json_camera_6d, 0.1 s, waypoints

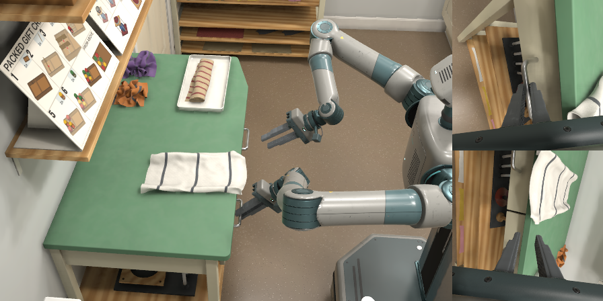R 151 -33 1977, -81 38 46, -58 -62 -52, 31. L 52 224 1914, -69 49 54, -72 -54 -43, 12. Base. Camera 2195, -2 -73 -69
{"right": {"position": [0.151, -0.033, 1.977], "rotation": [-0.090, 0.685, -0.723, -0.585, -0.624, -0.519], "gripper": 0.031}, "left": {"position": [0.052, 0.224, 1.914], "rotation": [-0.083, 0.684, -0.724, -0.720, -0.544, -0.431], "gripper": 0.012}, "base": [0.000, 0.000, 0.000]}

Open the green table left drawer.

{"right": {"position": [0.152, -0.034, 1.978], "rotation": [-0.090, 0.685, -0.723, -0.585, -0.624, -0.519], "gripper": 0.031}, "left": {"position": [0.080, 0.225, 1.912], "rotation": [-0.082, 0.686, -0.723, -0.717, -0.545, -0.435], "gripper": 0.007}, "base": [0.000, 0.000, -0.001]}
